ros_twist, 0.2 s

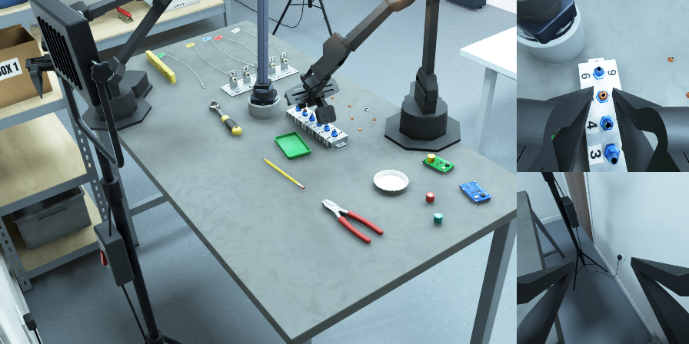R 289 -506 200, 77 21 -60, 30 -95 5, 66. L 45 134 53, -48 -30 -82, -54 84 1, 22. Camera 1534 406 957, -77 -22 -60, -22 97 -8

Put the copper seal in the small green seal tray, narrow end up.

right_twist: {linear: {x: 0.000, y: 0.000, z: 0.000}, angular: {x: 0.00, y: 0.00, z: 0.00}}
right_gripper: {position: 0.066}
left_twist: {linear: {x: -0.002, y: 0.001, z: -0.019}, angular: {x: -0.02, y: 0.01, z: -0.01}}
left_gripper: {position: 0.023}
